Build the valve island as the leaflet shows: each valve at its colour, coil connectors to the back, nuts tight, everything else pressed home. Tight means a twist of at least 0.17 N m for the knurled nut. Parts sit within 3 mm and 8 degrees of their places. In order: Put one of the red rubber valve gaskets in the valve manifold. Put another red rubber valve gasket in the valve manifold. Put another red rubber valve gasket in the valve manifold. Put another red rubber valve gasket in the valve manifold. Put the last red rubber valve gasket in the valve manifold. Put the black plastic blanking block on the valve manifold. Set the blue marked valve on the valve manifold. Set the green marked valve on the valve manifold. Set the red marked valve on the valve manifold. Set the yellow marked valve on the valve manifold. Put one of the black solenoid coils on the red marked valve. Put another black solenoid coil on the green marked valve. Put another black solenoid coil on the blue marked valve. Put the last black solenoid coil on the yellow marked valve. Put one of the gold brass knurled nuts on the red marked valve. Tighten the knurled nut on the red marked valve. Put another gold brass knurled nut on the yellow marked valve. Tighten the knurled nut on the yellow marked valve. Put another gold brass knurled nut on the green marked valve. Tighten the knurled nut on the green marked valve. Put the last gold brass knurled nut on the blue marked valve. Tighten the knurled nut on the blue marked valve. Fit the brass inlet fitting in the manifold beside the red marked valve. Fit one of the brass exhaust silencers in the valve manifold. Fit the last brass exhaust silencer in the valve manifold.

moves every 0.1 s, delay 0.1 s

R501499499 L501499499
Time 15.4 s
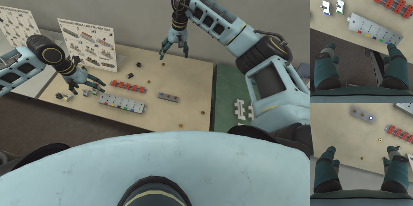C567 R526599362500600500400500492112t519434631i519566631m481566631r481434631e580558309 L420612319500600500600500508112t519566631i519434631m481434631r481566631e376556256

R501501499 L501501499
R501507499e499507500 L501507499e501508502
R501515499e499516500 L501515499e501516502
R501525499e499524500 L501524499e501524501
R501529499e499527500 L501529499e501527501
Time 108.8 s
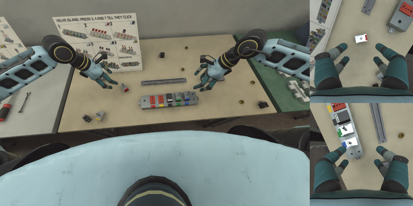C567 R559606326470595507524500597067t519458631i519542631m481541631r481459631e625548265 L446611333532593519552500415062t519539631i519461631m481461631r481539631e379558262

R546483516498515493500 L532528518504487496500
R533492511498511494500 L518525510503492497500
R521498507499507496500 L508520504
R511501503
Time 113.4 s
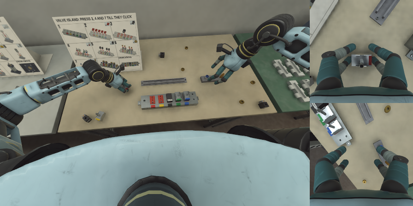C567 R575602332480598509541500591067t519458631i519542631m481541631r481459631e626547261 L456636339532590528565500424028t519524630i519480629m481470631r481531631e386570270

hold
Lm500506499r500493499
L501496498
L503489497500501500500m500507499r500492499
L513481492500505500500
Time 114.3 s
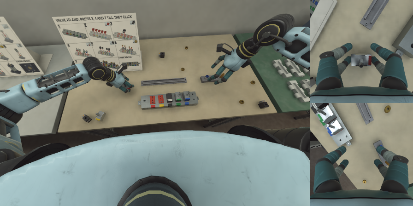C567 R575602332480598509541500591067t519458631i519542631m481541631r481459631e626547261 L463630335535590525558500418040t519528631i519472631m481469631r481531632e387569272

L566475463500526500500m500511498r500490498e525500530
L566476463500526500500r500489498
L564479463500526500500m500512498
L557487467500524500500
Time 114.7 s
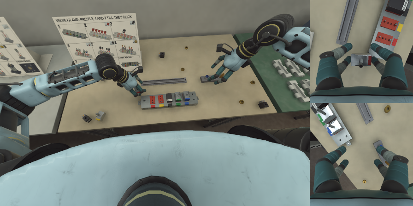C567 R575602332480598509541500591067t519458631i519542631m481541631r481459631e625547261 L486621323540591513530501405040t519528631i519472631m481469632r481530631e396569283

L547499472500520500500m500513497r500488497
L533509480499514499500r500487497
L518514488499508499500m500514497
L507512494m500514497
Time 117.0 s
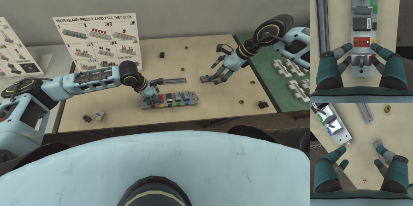C567 R575602332480598509541500591067t519458631i519542631m481541631r481459631e625548261 L502626314542590504509500400040t519528631i519472631m481470631r481531631e405574288

L499507499m500522494r500477494
L499506499
L499505499m500523494r500476494
L499505499m500523493r500476493
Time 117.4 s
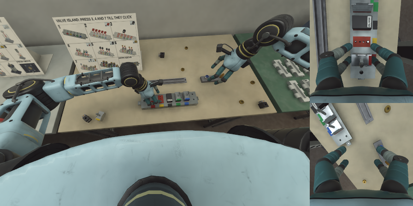C567 R575602332480598509541500591067t519458631i519542631m481541631r481459631e625548261 L501627314542591504508500400040t519528631i519472631m481470631r481531631e405575288

hold
Lm500524493r500475493
hold
Lr500474493
Lm500525493
hold
L500502499t500512500i500488500m500513497r500486496
L500500499t500514500i500486500m500509498r500489497
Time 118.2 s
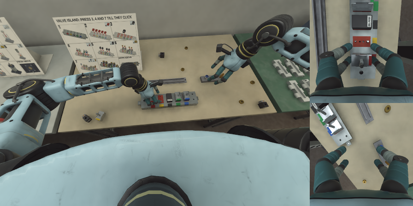C567 R575603332480598509541500591067t519458631i519542631m481541631r481459631e625548261 L501628314542591504508500400040t519528631i519472631m481470631r481530631e405575288

L500499499i500488500m500507498r500491498
Lm500505499r500492499
R499499498 L499499499m500503499r500494499
Lm500501500r500496499
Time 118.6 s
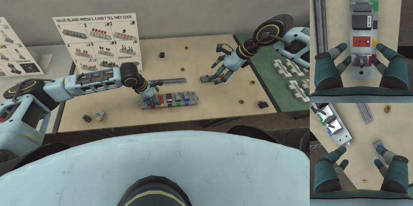C567 R575602332480598509541500591067t519458631i519542631m481541631r481459631e625548261 L502627314542591504509500400066t519542631i519459631m481469631r481531631e406575288

Lm500499500r500498500
Lm500498500r500500499
Lm500496500r500502500
Lm500495500r500503500
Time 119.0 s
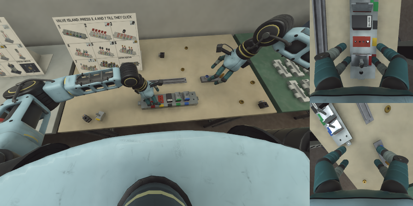C567 R575602332480598509541500591067t519458631i519542631m481541631r481459631e625548261 L501627314542591504509500400067t519542631i519459631m481467631r481532631e405575288

Lm500493501r500504501
L499495499t500498500i500502500m500495501r500504501
L499488499m500497500r500505500
L491480496500501500500
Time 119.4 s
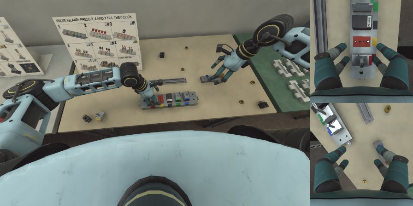C567 R575602332480598509541500591067t519458631i519542631m481541631r481459631e625548261 L501626314542590504509500400065t519541631i519460631m481461631r481537631e405575288

L476474491500504500500e478483492
L457476485500506500500
L441483480500509500500
L430491476500511500500
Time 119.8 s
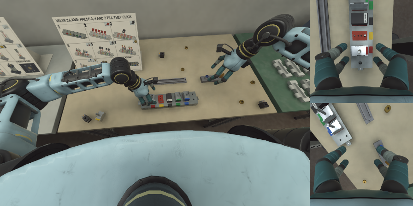C567 R575602332480598509541500591067t519458631i519542631m481541631r481459631e625547261 L494620311543590503505501400063t519540631i519460631m481461631r481539631e400571285

L425496474499512500500
L424497474499512500500
L423498473499512501500
L423499473499512501500
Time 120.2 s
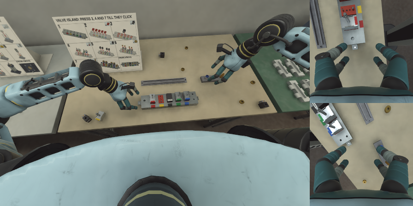C567 R575602332480598509541500591067t519458631i519542631m481541631r481459631e626548261 L468618303543590497491501400063t519540631i519460631m481461631r481539631e380563264

L423499473499512501500
L425499474499512501500
L427498475500512500500
L434501477499511500500
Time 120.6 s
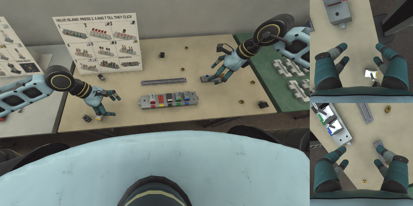C567 R575602332480598509541500591067t519458631i519542631m481541631r481459631e626548261 L445617295542590492479501402063t519540631i519460631m481461631r481539631e373553243

L444505481500509500500
L459510485499506501500
L475513491
L489512495499502501500
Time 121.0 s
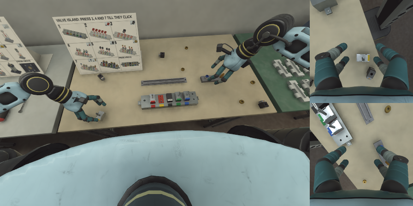C567 R575602332480598509541500591067t519458631i519542631m481541631r481459631e626548261 L431619291541590488471501404063t519540631i519460631m481461631r481539631e372548234

hold
hold
hold
hold
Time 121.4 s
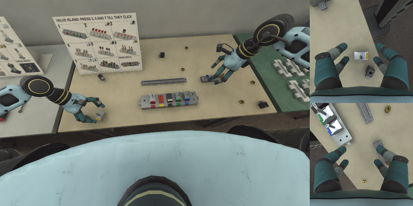C567 R575602332480598509541500591067t519458631i519542631m481541631r481459631e626548261 L429622290541591487470500405063t519540631i519460631m481461631r481539631e372548233

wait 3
L500505499
L500511499
L500521499
L500529500501499500500
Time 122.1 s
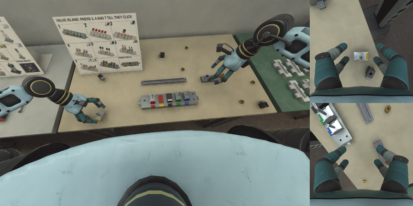C567 R575602332480598509541500591067t519458631i519542631m481541631r481459631e626548261 L429624290541590487470500405063t519540631i519460631m481461631r481539631e372548233

L500532500
L500530499
L500522499
L500515499
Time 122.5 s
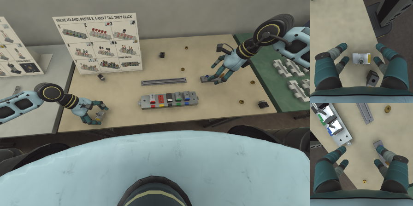C567 R575602332480598509541500591067t519458631i519542631m481541631r481459631e626548261 L429633290541590488471500404063t519540631i519460631m481461631r481539631e373551236

L500508499
hold
hold
hold
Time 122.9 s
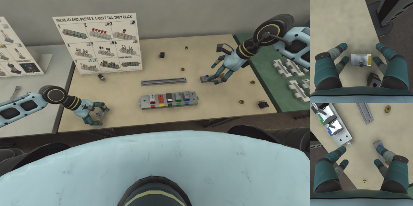C567 R575602332480598509541500591067t519458631i519542631m481541631r481459631e626548261 L429636290541591488471500404063t519540631i519460631m481461631r481539631e373552237

hold
Lt500488500i500512500m500511500r500489500
Lt500497500i500504500m500505500r500495500
Lt500494499i500510499m500511499r500489499
Lt500495500i500505500m500505500r500495500
Lt500495500i500505500m500505500r500495500
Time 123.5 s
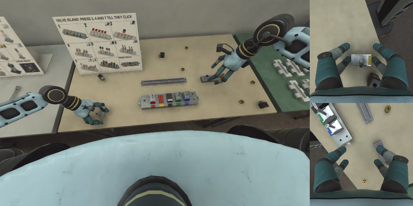C567 R575602332480598509541500591067t519458631i519542631m481541631r481459631e626548261 L429636290541591488471500404051t519534631i519467631m481467631r481533631e373552237

Lt500499500i500501500m500501500r500499500
Lt500499499i500505499m500506499r500494499
Lt500495499i500510498m500512498r500489498
Lt500493498i500512497m500515497r500486497
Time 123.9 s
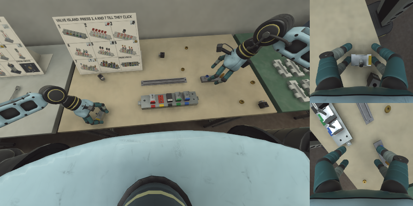C567 R575602332480598509541500591067t519458631i519542631m481541631r481459631e626548261 L429636290541591488471500404041t519530631i519473631m481468631r481531631e373552237

hold
Lt500502501i500494501m500503500r500497500
Lm500504500
Lr500496500
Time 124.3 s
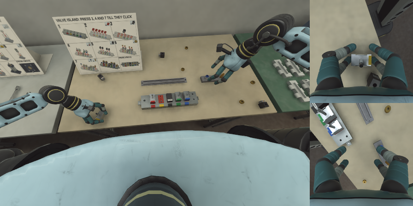C567 R575602332480598509541500591067t519458631i519542631m481541631r481459631e626548261 L429636290541591488471500404034t519526631i519477630m481468631r481531631e373552237

Lm500506500r500495500
Li500498501r500494500
Lm500507499
Lr500493499
L501496499m500508499r500492499
L501489499m500509499
L507476503500499500500r500491499
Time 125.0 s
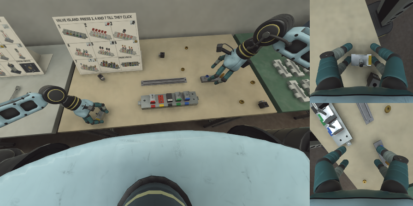C567 R575602332480598509541500591067t519458631i519542631m481541631r481459631e626548261 L429636290541591488471500404039t519528631i519472631m481469632r481531632e373552237

L516461508500498500500m500510498
L531455516500496500500r500490499
L545456523500494500500m500511498r500489498
L556464529500493500500e506516546
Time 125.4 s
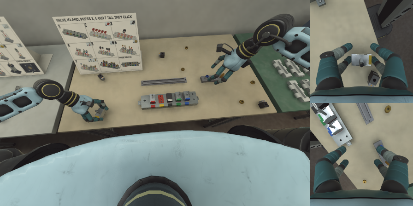C567 R575602332480598509541499591067t519458631i519542631m481541631r481459631e626548261 L433626293541591489473501404039t519528631i519472631m481469632r481531632e373551237

L564472533500492499500m500511498r500488498
L568478533500491499500
L570482531500491499500m500512497r500487497
L572483528500490499500
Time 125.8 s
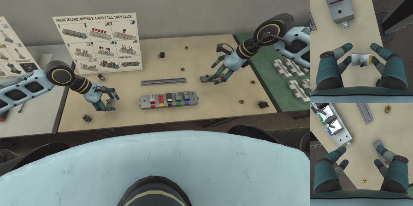C567 R575602332480598509541499591067t519458631i519542631m481541631r481459631e626547261 L452616302541591492481500402039t519528631i519472631m481470632r481531632e375557253

L574483524501490500500m500513497r500486497
L576483520501490499500e542510563
L577483515501490499500m500514497r500485496
L578485511501490499500
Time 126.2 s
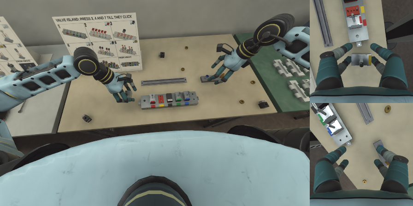C567 R575602332480598509541499591067t519458631i519542631m481541631r481459631e626547261 L474611311542591496491499400039t519528631i519472631m481469631r481531632e386562274

L579489506501490499500m500515496
L575499504501490499500m500516496r500484496
L568515502501491499500
L553529501501493499500
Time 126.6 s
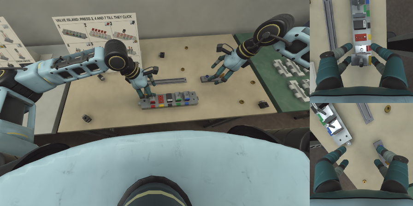C567 R575602332480598509541500591067t519458631i519542631m481541631r481459631e625547261 L501608314542591500503499400039t519528631i519472631m481469631r481530631e407565293

L535538500501495499500m500517496r500483496
L518537499e516515502
L507529499m500518496r500482496
L501519499r500482495
